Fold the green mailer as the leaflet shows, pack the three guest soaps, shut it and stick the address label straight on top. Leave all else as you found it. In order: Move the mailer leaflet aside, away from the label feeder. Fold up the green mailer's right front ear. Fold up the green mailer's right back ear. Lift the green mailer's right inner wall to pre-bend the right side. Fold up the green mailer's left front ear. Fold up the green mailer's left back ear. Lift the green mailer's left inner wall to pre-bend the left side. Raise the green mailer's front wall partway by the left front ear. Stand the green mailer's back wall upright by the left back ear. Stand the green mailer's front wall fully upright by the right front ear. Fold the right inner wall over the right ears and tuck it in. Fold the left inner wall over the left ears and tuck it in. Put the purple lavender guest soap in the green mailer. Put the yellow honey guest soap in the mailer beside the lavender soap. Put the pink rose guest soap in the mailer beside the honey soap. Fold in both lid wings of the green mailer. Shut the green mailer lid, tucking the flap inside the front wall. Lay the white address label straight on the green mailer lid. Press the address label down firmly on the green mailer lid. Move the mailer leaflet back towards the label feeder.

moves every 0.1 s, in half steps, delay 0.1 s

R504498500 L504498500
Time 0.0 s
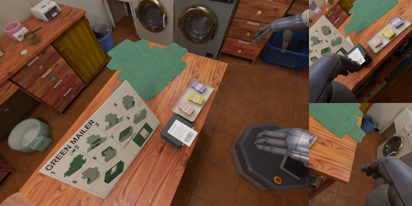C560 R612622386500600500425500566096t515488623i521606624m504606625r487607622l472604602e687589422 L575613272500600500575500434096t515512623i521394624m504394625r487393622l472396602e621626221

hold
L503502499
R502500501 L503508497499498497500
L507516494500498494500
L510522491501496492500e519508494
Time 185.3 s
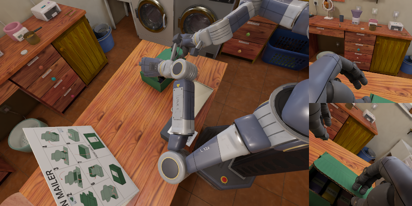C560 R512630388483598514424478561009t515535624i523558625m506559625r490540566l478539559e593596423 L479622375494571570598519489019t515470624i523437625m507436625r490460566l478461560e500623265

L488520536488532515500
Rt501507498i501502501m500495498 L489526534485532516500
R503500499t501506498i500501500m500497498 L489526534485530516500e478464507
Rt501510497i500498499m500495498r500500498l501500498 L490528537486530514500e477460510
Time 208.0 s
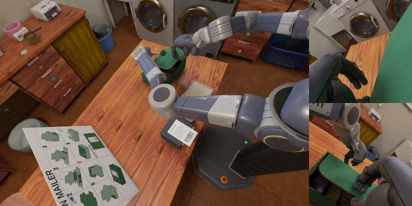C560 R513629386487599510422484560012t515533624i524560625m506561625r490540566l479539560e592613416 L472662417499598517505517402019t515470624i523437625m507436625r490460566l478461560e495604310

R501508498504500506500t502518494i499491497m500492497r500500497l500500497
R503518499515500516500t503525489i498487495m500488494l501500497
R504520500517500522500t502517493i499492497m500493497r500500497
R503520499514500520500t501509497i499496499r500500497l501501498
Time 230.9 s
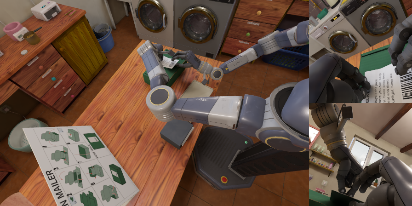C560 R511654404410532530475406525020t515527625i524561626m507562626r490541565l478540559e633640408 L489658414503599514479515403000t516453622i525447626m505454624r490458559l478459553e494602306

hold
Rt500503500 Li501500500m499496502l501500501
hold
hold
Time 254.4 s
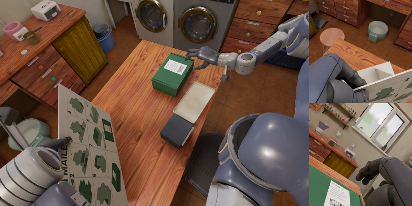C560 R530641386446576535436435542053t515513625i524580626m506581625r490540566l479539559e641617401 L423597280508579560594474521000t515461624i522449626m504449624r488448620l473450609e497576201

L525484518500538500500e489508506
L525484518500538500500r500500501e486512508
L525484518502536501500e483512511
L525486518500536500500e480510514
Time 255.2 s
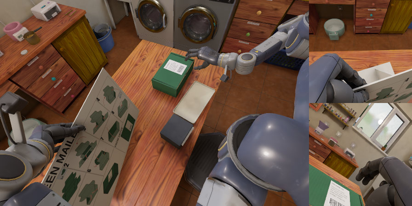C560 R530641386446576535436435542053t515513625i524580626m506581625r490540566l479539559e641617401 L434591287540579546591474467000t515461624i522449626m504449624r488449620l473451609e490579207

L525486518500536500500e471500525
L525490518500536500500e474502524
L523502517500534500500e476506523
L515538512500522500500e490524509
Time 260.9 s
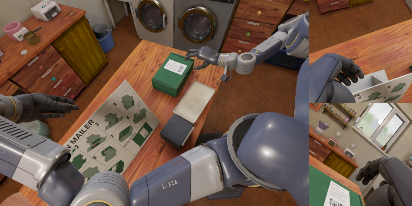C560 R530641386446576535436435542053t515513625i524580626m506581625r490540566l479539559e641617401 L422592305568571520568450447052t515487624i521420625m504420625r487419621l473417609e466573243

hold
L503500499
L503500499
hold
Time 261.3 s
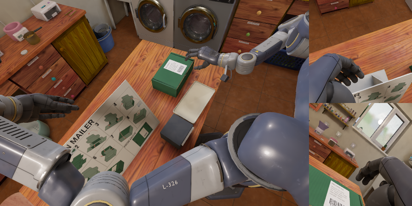C560 R530641386446576535436435542053t515513625i524580626m506581625r490540566l479539559e641617401 L422592305568571520568450447052t515487624i521420625m504420625r487419621l473417609e466573243

hold
hold
hold
hold
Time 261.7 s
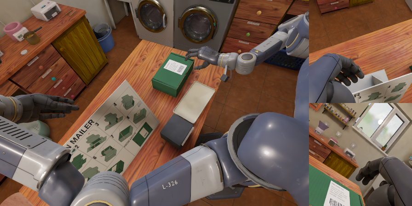C560 R530641386446576535436435542053t515513625i524580626m506581625r490540566l479539559e641617401 L422592305568571520568450447052t515487624i521420625m504420625r487419621l473417609e466573243

done
